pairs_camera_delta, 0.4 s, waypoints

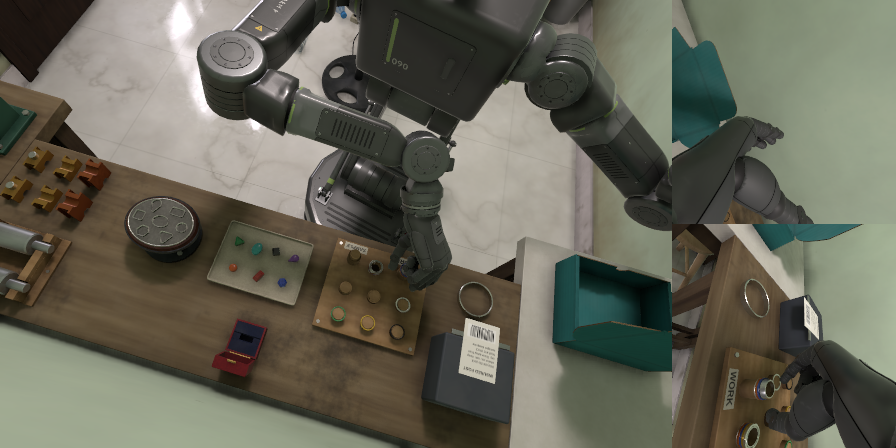R 124 91 655, -44 64 63, 67 70 -25, 21, tips 15 22 125, 15 72 126, 7 44 74, -10 40 65, -21 40 59. L 394 1 372, -85 39 -35, -39 -92 -7, 96, tips 15 12 123, 21 -106 124, 4 -106 125, -13 -107 122, -28 -104 102. Camera 685, 9 -38 -92

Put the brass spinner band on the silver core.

R: position x=-55 y=+68 z=-11 rotation rx=-0.8 ry=-1.0 rz=+0.4 grip=+1 thumb thumb_x=+0 thumb_y=+0 thumb_z=+0 index index_x=+0 index_y=+0 index_z=+0 middle middle_x=+0 middle_y=+0 middle_z=+0 ring ring_x=+0 ring_y=+0 ring_z=+0 little little_x=+0 little_y=-1 little_z=+1 | L: position x=-1 y=+0 z=+0
